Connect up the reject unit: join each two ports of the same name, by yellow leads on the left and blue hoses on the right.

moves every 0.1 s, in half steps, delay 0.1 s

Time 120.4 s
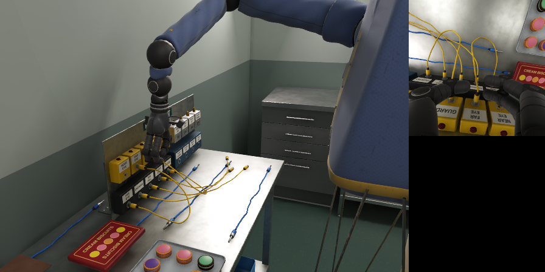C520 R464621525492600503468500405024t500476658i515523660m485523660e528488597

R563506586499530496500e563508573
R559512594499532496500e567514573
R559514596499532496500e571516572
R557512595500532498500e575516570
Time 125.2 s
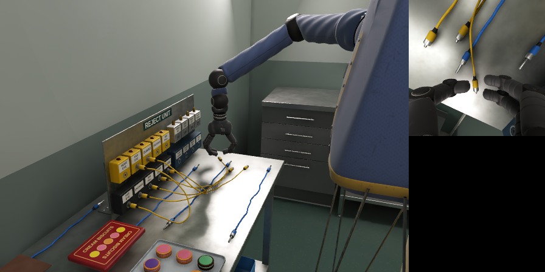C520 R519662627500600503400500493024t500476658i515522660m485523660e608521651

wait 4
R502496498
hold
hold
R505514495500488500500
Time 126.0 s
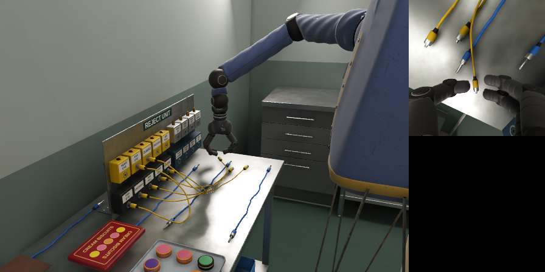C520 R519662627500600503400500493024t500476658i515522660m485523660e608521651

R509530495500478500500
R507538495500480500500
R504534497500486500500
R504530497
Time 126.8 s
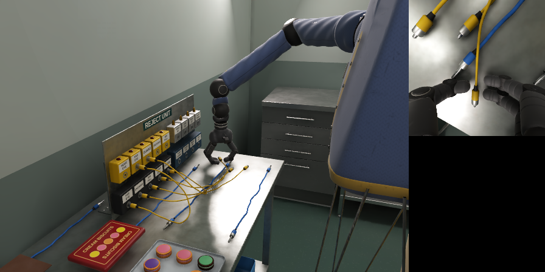C520 R520673627500600502402500479023t500476658i515522659m485523660e606526651

Rt500505500i500497501m500496500
Ri500496501
Rt500505501m500496501
Ri500496501m500496501
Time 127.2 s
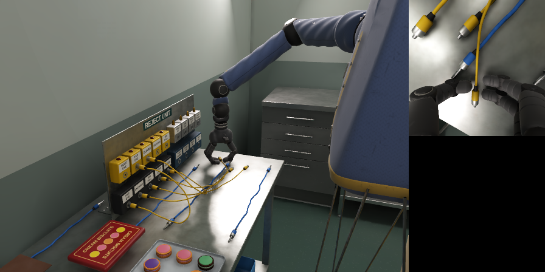C520 R520673627500600502402500479016t500480658i515519659m485519659e606526651

Rt500502501i500496501m500496501
Rt500503500i500496501m500495500
Rt500503500i500496501m500495500
Rt500504500i500496501m500495500
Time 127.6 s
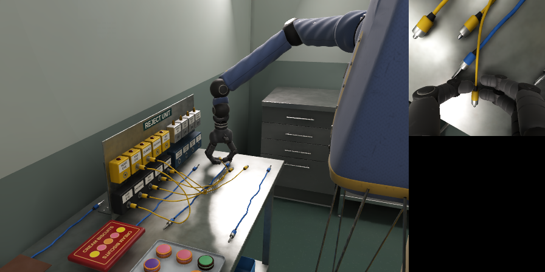C520 R520673627500600502402500479008t500484658i515514660m485515660e606526651

Rt500499500i500496501m500501500
Rt500498500i500496500m500501500
Ri500495500
hold
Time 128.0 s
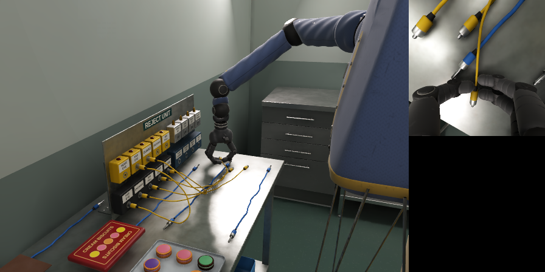C520 R520673627500600502402500479006t500483658i515510659m485514660e606526651

Ri500496500
Ri500496500
hold
Ri500496500
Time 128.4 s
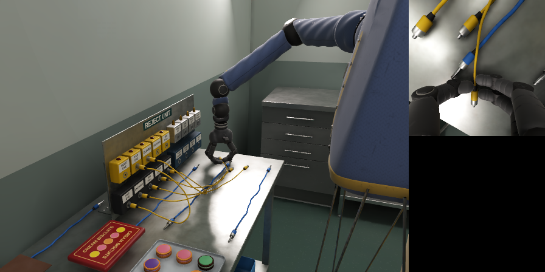C520 R520673627500600502402500479005t500483658i515506659m485514660e606526651

Rt500502500i500499500m500499500
Rt500504499i500499499m500497499
R504500497t500506498i500498499m500496499
R504490497
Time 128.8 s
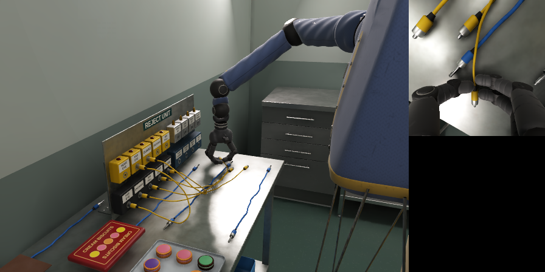C520 R520673627500600502402500479003t500484658i515506659m485513660e606526651

R504476497i500497499e504486501
R502454498t500505498m500496498
R500438498i500496498
R499438496m500495498
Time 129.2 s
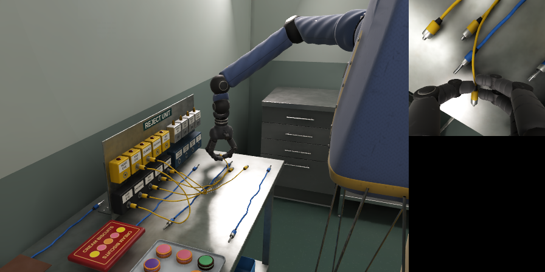C520 R520667627500600502402500479002t500485658i515506660m485513660e607523651

R501448496
R500470498
hold
hold
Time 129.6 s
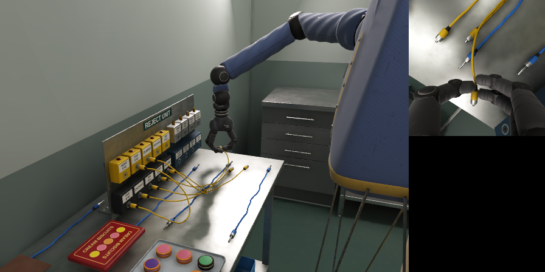C520 R521658627500600502402500479002t500485658i515506660m485513660e611519652

hold
R512478484500492500500t500506497i500495498m500495497
R524454468500482500500t500507496i500494497m500494497e521480503
R537430450500472502500e537470505
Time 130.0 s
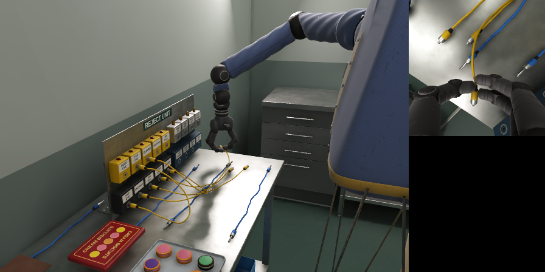C520 R522656625500600502403500475001t500485658i515506660m485513660e611519652

R545416437500464500500m500493497e543466506
R550406430500460500500e541466502
R548404430500460498500
R549408424500460498500t500507497
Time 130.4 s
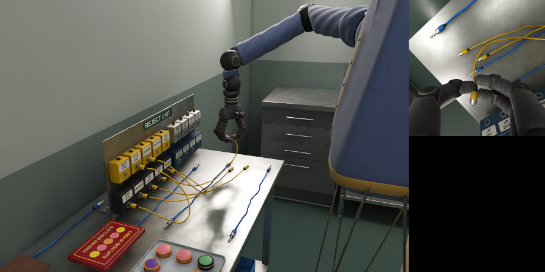C520 R531638612498600503413499450001t500486658i515505660m485512660e620511653

R547412418500462498500
R539426405500466498500i500494497e497470496
R532440390500470498500t500507496e469468493
R519462380500478498500e438470489
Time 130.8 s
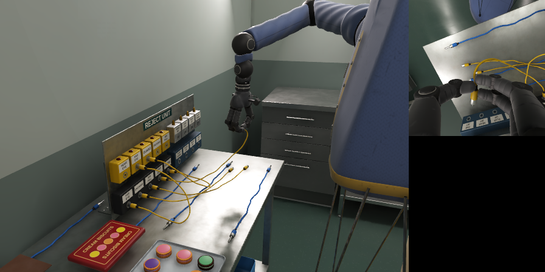C520 R540621594496600503430500429000t500486658i515505660m485512660e625504653

R509480373500484498500
R503490368500488498500
R499494371498490498500e380484467
R491494372498492498500e368482457
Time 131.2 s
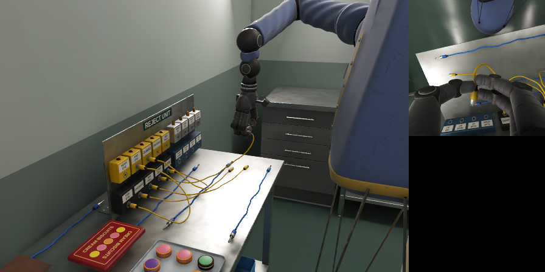C520 R542617567496600504438501421000t500486658i515505660m485512660e605498649

R481492375498492498500e363484446
R466488380498490500500e368484439
R453484386498490500500e374482430
R440480394498492500500e386482426
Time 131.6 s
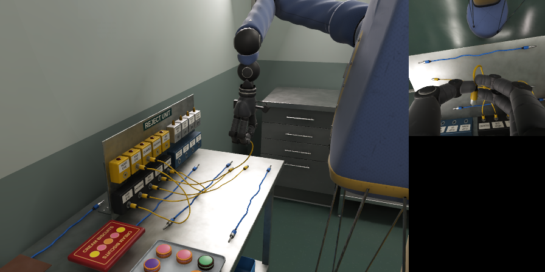C520 R536616542496600503444501417000t500486658i515505660m485512660e573493636

R428476399498492500500e397482422
R423476404498492500500e410486424
R417478407498490500500e418484423
R411488418500490502500e427460418
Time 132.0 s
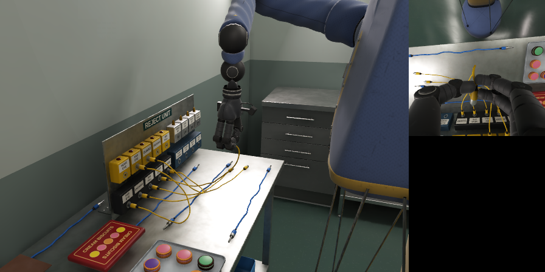C520 R521611521497600503449501414000t500486658i515505660m485512660e547488617

R405498429500492502500e435462419
R397508445498492502500e451490441
R397522461498492502500e460518459
R395530475498492502500
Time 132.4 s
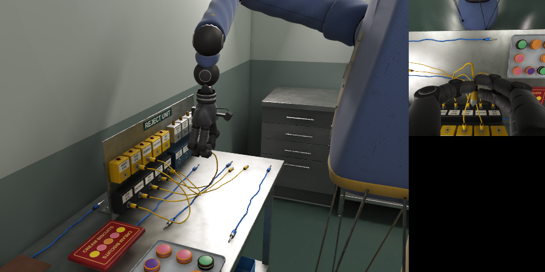C520 R499612507496600503455501411000t500486658i515505660m485512660e532481599

R396534483500492502500
R397538487501492504500
R397540485501492504500e464534463
R402536490500492502500e468530464
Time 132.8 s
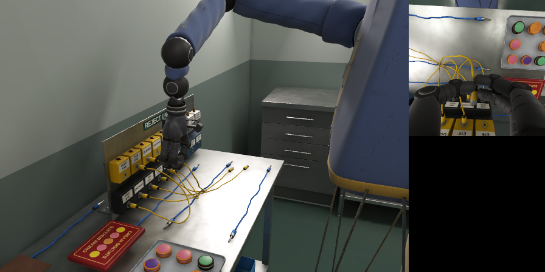C520 R476620503496600503460501408000t500486658i515505660m485512660e523488590

R405536498500494502500e473530470
R414536507499496504500e479544481
R423532515e485552492
R440528519
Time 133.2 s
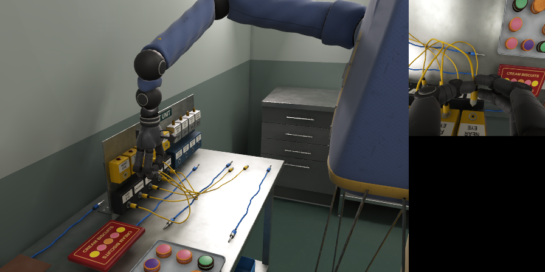C520 R456628503496600502464500407000t500486658i515505660m485512660e516494582

R458520516
R475512510
R487506506502498502500
R492502503
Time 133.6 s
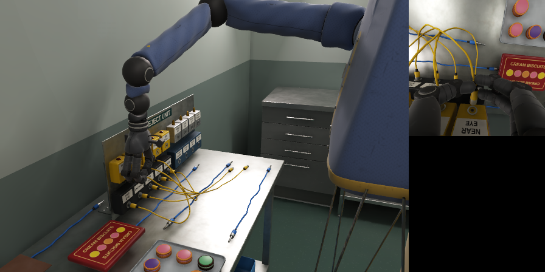C520 R448632506495600502464500407000t500486658i515505660m485512660e514500580

R496500501500500502500
hold
hold
hold
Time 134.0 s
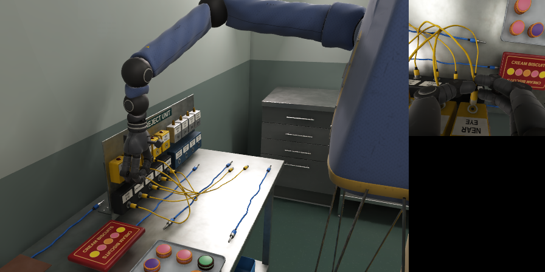C520 R447632507495600502465500406000t500486658i515505660m485512660e514501580

R496500501500496500500
R493502505500492500500
R489500506500492500500
R484498504
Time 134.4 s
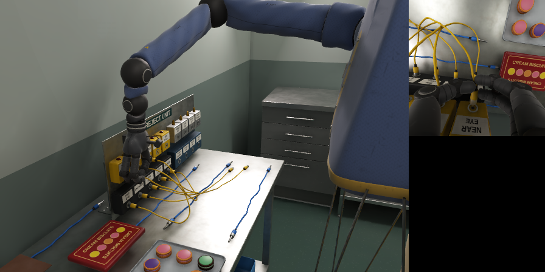C520 R446633508495600502468500405000t500486658i515505660m485512660e514501580

R484496504
R484496504
R483496507
R481498507
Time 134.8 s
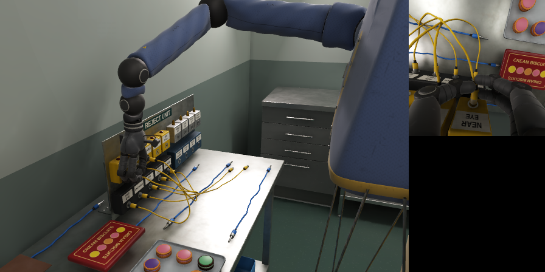C520 R443633509495600502469500405000t500486658i515505660m485512660e514501580

R481498507
R488498502
R498498498
R504498497
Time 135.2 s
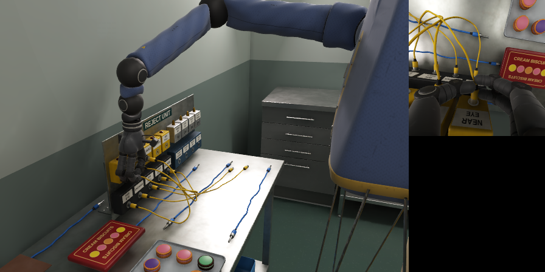C520 R442633509494600502469500405000t500486658i515505660m485512660e514502579

R506498497
Re497498494
hold
hold
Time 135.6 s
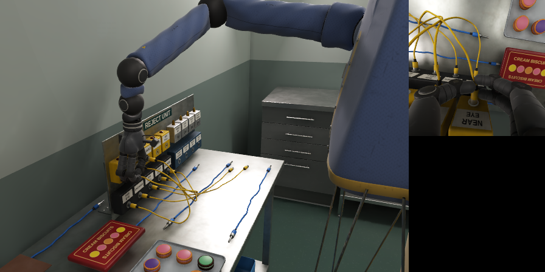C520 R442633509494600502469500405000t500486658i515505660m485512660e514501580

Rt500505497i500497497m500495497
Rt500499499i500505499m500501498
Rt500492501i500514500m500507499
R503496495t500490502i500516501m500509500
R507478495t500491501i500514501m500509501
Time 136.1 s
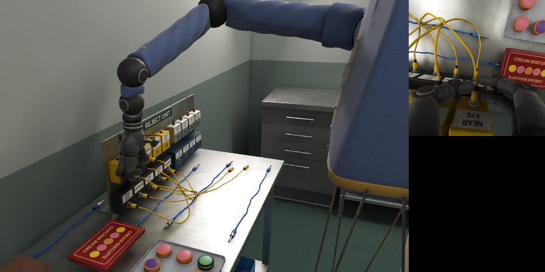C520 R443633509495600502469500405010t500482658i515513659m485516659e514501580

R515460492t500496500i500507500m500505500
R536448483m500502500e509468505
R558450479502504500500e514466512
R578460492500510498500e523476529
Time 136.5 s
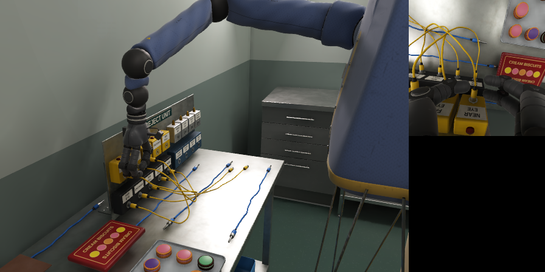C520 R448625507494600502469500405024t500476658i515523660m485523660e516496581

R587470515500520498500
R584488548500530498500
R576502576500538498500
R570510589499542496500e561514586
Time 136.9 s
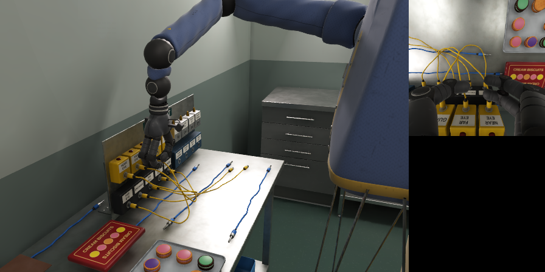C520 R466620514494600503453500412024t500476658i515523660m485523660e523492592

R568510587499542496500e562512578
R567508585500544498500e566514575
R569508583500544498500e570518575
R569508585502542498500e576518578
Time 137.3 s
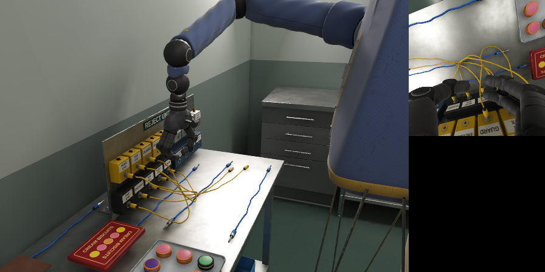C520 R480623533496600503427499432024t500476658i515523660m485523660e537495610

R568510587502540498500e580516573
R568510587500542498500e585514570
R568508587500542498500e589514566
R568510587500542500500e592518561
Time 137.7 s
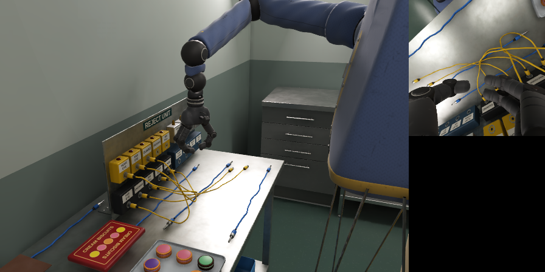C520 R495625552498600503409500458024t500476658i515523660m485523660e554497625

R567516585502542500500e591522557
R565524583500544498500e595528557
R562536580500544498500e592534551
R560548576502544500500e585540542
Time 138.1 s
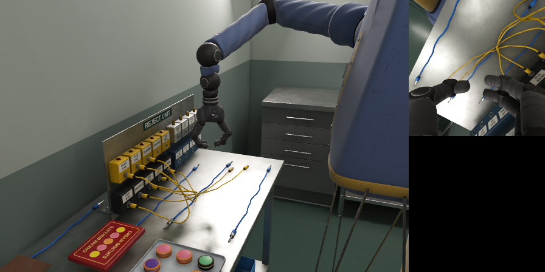C520 R509630571500600503401500489024t500476658i515523660m485523660e575501638

R557558572502542500500e580544537
R553562569500542500500e580544533
R552566565500542500500e571544526
R549572557500542500500
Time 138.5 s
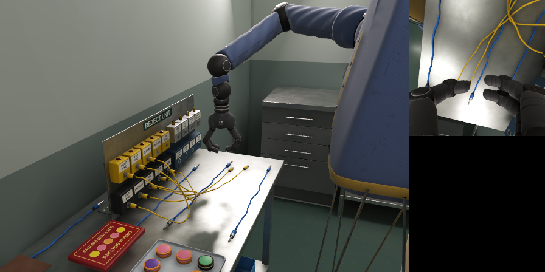C520 R521643588501600502402500521024t500476658i515523660m485523660e592510646

R539574545500540500500
R524568527502534500500
R510550511502524502500
R502530500500514502500e502518500
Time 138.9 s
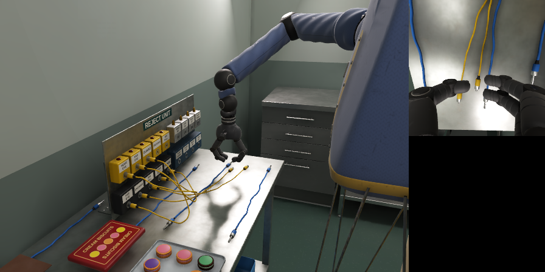C520 R528659596502600502411501546024t500476658i515523660m485523660e601520650

R502512498
R502500498
R502498498
hold
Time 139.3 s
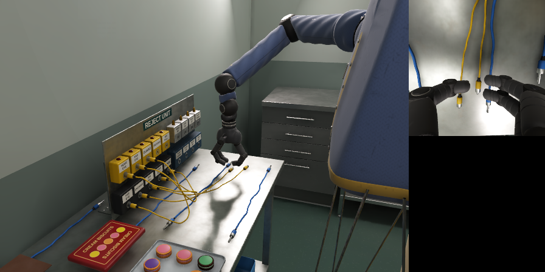C520 R528662597501600502413500550024t500476658i515523660m485523660e602522650

hold
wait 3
R499496496
hold
hold
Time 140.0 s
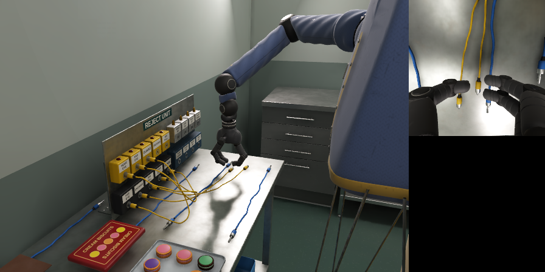C520 R528662596501600502413500550024t500476658i515523660m485523660e601522650

hold
R502516500500502500500
R504532499
R504538497
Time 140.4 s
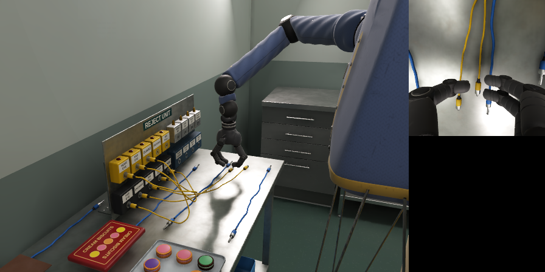C520 R528665597502600502414500551024t500476658i515523660m485523660e601523650

R504534497e500530498
R504530497e504536497
R504524497e508534499
R501512496e508522501
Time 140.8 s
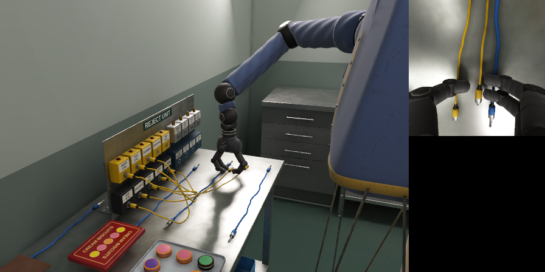C520 R528672597502600502414501551024t500476658i515523660m485523660e600529649

R504504497500502500500
Ri500500501m500500501
hold
Ri500500502
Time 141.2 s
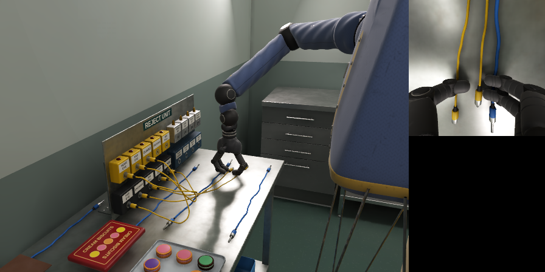C520 R528673597501600502414500551024t500476658i515523659m485522659e601531649

Ri500500502
Rt500504500i500497501m500497501
Rt500505500i500496501m500496501
R504504497500500498500i500495500m500495500
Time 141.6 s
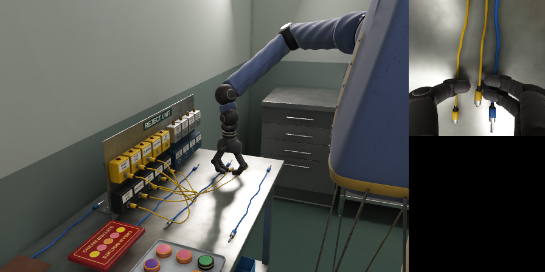C520 R528673597501600502414499551021t500478658i515522660m485521660e601531649

Rt500503500i500495500m500495500
R505504495t500503500i500495500m500495500
Rt500503500m500495500
Rt500503500i500496501m500495500
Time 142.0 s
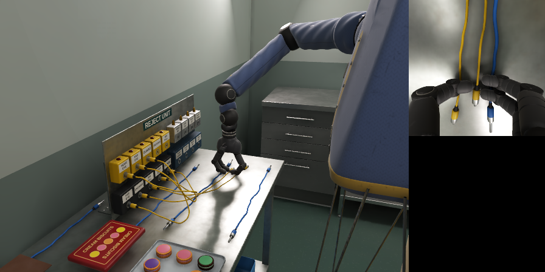C520 R528673597500600502414499551013t500482659i515517659m485517660e601531649

Rt500503500i500496501m500495500
Rt500504500i500496501m500495500
Rt500504500i500496500m500495500
Rt500498500i500495500m500501500
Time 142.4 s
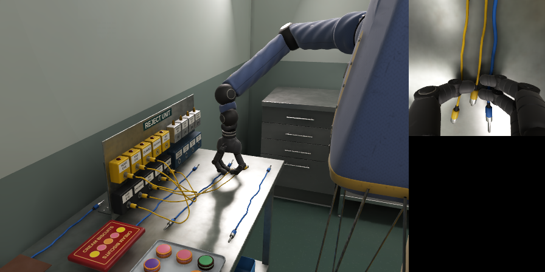C520 R528673597501600502414499551006t500485659i515514660m485513660e601531649

Rm500501500
Rt500501499i500501500m500499500
Rt500504498i500500499m500497499
Rt500506498i500498499m500496499
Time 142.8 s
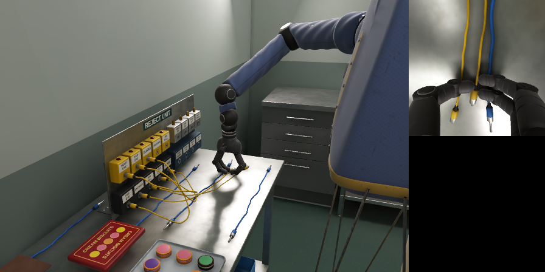C520 R528673597501600502414499551006t500484659i515512659m485513660e601531649

Rt500505497m500495498
R504502497
R506492497t500504498
R505478495m500496499
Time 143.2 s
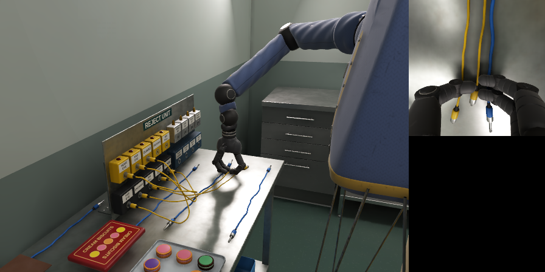C520 R528673597501600502414500551003t500487658i515512659m485513659e601531649

R503456495
R500438498m500495498
R500438498i500498499
R499450496e511476504
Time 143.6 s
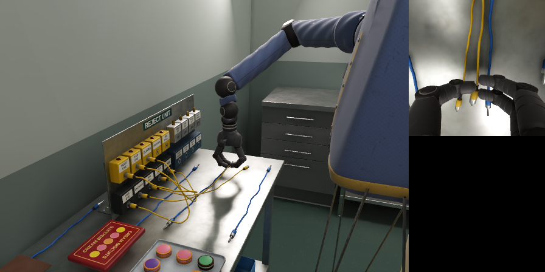C520 R528663597501600502414500551002t500487658i515512659m485513660e604527650

R502472498e504484501
hold
hold
hold
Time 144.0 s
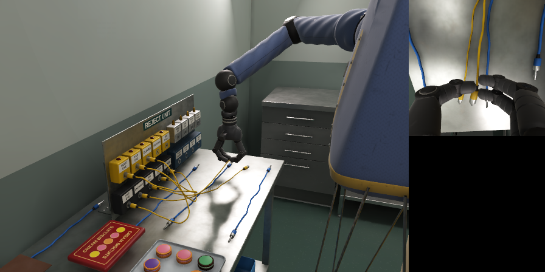C520 R528658597501600502414500551002t500487658i515511659m485513660e605524650

hold
hold
R503482481500486500500t500506497i500496498m500494497
R507466467500468500500m500493497
R513450450502452500500
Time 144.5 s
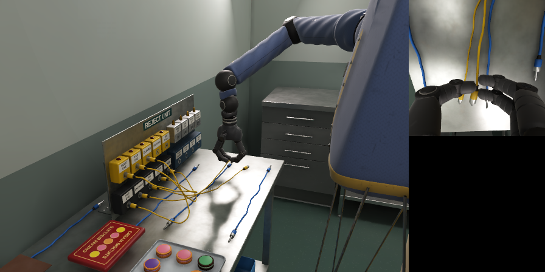C520 R529658596501600502412500548002t500487658i515511659m485513660e605523650

R517440437502442500500t500506497e483470494
R518434431500436500500e479466493
R518432429500434498500e477464493
R513432427500434498500
